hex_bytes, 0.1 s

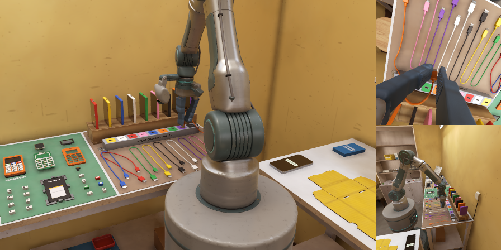R -9 521 1268, -5 100 -5, -86 -7 -51, 14. Base. Camera 622, 1 39 92, 100 -3 0

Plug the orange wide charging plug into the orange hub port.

75D8538037FF7567F5FFF800800800
